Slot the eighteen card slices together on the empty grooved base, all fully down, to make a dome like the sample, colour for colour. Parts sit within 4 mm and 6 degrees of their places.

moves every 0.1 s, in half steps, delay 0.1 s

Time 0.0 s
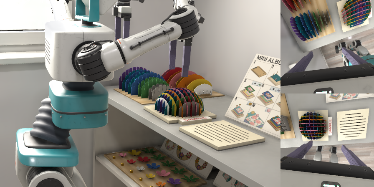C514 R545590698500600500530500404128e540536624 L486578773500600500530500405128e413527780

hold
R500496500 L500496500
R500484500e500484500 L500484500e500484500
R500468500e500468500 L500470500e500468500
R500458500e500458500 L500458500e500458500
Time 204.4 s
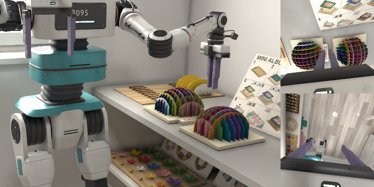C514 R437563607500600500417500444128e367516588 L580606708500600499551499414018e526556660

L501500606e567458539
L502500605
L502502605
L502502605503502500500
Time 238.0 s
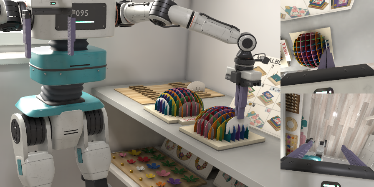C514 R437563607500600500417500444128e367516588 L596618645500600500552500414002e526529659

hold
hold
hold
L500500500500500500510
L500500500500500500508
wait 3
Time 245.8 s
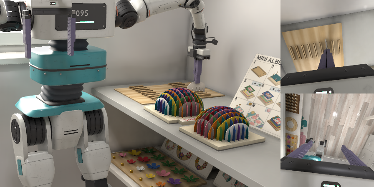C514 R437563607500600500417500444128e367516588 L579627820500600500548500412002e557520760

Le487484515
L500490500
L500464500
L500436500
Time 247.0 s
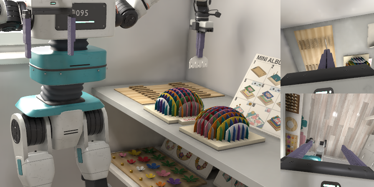C514 R437563607500600500417500444128e367516588 L579591809501600500548500412002e550494745

L496474402499498501500e481462419
L496480399e479468419
L498482398e476474419
L498484398e473480418
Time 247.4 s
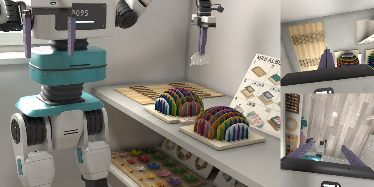C514 R437563607500600500417500444128e367516588 L578585787501600501549500413002e545485727

L496488397e471486420
L496494397e470492421
L498498398499498501500e467496424
L499502397e466500428
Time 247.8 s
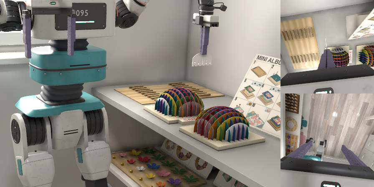C514 R437563607500600500417500444128e367516588 L577582764500600501549500413002e539481708

L498506398
L498510398
L498512398497498500500
L498514398e459512442
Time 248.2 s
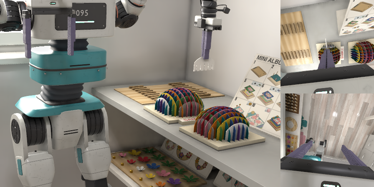C514 R437563607500600500417500444128e367516588 L576584741500600501550501413002e530483691

L498518401e459514448
L498520401e459520448
L499520400e461522449
L499520400e461524452
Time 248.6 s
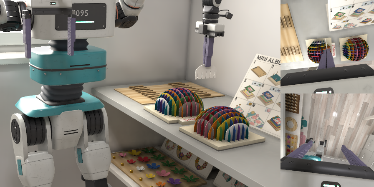C514 R437563607500600500417500444128e367516588 L576588718500600500551500414002e521487678

L496520399500498500500e460526458
L498518401
L499518402
L499518414e476510484
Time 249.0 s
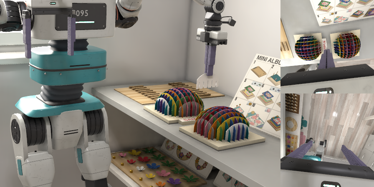C514 R437563607500600500417500444128e367516588 L575592696500600501552501414002e512494668

L498514436e490488504
L498506460e497486508
L501502483
L502500496
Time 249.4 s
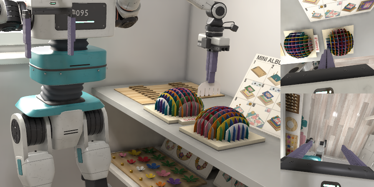C514 R437563607500600500417500444128e367516588 L574595681500600501552501414002e508494666

hold
hold
L501524501
L501548501
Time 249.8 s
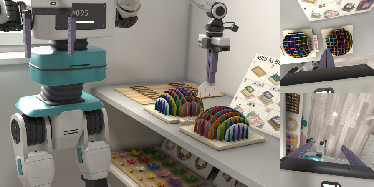C514 R437563607500600500417500444128e367516588 L574596680500600500552500414002e509494666

L500562500
L501562499499500499500e526522495
L500560500e528520498
L500556500e524522497
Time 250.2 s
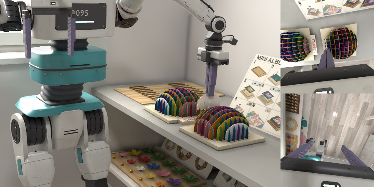C514 R437563607500600500417500444128e367516588 L574609680500600500552500414002e514499664

L500544500
L500530500
L500514500
L500504500
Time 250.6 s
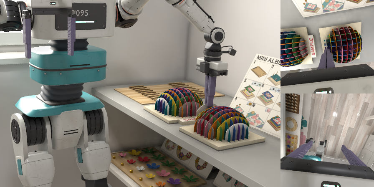C514 R437563607500600500417500444128e367516588 L574618680500600500552500414002e518503663

hold
hold
L500500500500500500510
L500500500500500500508
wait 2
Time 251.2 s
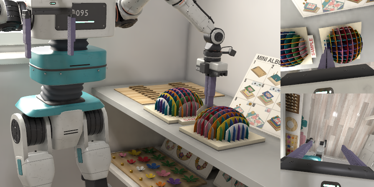C514 R437563607500600500417500444128e367516588 L574618680500600500551499414003e518504663

hold
hold
L500474500
L500444500500500500540
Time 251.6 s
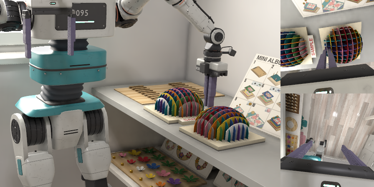C514 R437563607500600500417500444128e367516588 L574618680500600500551500414009e518504663

L500422500500500500540e469462510
L500410500501500501540e467458514
L500406500501500501540e466458516
L500412500500500500540e474452527
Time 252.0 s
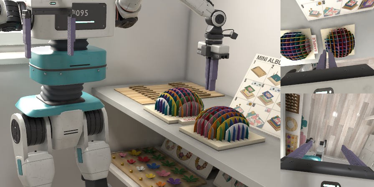C514 R437563607500600500417500444128e367516588 L574600680500600500551500414019e511496665

L500432500500500500540e482458528
L500456500e491472522
L500480500e498486513
hold
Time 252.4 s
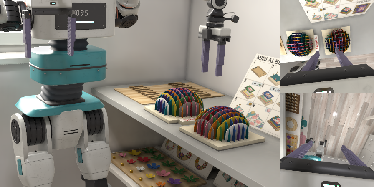C514 R437563607500600500417500444128e367516588 L574586680501600500552500414070e507487671

L500500500
hold
hold
hold
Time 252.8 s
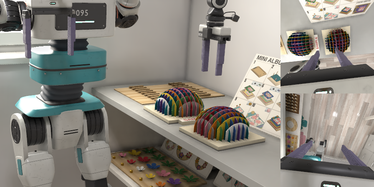C514 R437563607500600500417500444128e367516588 L574586680500600500552500414070e507487671

hold
hold
hold
hold
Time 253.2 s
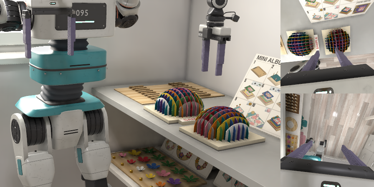C514 R437563607500600500417500444128e367516588 L574586680500600500552500414070e507487671

done
